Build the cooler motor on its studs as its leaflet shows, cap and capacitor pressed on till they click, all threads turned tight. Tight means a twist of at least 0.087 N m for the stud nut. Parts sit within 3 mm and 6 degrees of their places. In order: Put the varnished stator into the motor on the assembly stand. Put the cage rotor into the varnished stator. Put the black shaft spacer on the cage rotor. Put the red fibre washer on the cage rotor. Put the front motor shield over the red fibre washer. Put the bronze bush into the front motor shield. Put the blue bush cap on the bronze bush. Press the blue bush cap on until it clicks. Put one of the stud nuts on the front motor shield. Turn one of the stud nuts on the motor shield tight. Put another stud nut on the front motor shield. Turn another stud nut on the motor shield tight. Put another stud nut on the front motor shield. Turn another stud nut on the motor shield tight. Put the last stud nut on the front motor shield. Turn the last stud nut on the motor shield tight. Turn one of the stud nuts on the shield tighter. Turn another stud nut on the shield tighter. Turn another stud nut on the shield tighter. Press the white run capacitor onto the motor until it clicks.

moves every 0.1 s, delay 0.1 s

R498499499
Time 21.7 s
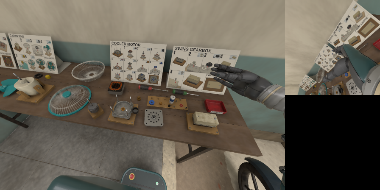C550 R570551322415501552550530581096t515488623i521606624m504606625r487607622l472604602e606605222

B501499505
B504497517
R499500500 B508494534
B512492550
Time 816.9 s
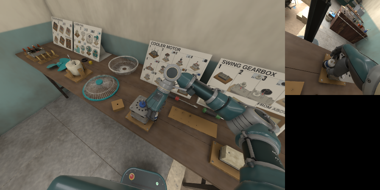C550 R519610312502600501430502429044t515517624i523577625m506576625r490541566l479540559e593578282

R500459498e501479507
R505455492503500500500e509475501
R511455485505500501500
R517458477507500502500
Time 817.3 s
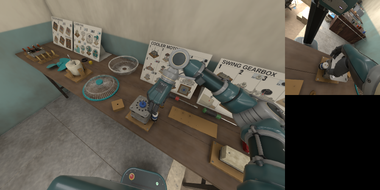C550 R521592310502600504430504429044t515517624i523577625m506576625r490541566l479540559e595570284

R520462474508500502500
R518469477507500502500
R513476482505500501500
R507485489503500501500
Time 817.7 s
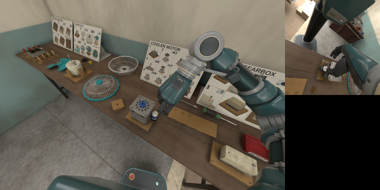C550 R528577301498599515429509430044t515517624i523577625m506576625r490541566l479540559e603563277

R503492493
R501496497
hold
hold
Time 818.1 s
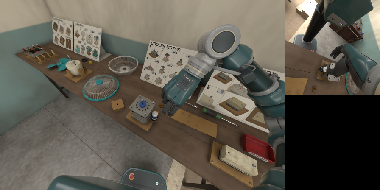C550 R530574299497599517429510430044t515517624i523577625m506576625r490541566l479540559e606561275

hold
hold
hold
hold
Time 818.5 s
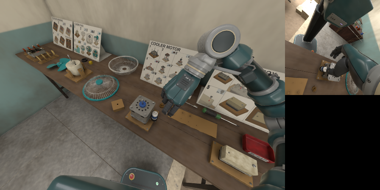C550 R530574299498599516429510430044t515517624i523577625m506576625r490541566l479540559e606561275

hold
hold
hold
hold
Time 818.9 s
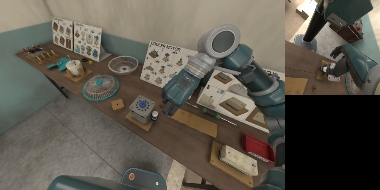C550 R530574299498599516429510430044t515517624i523577625m506576625r490541566l479540559e606561275

done
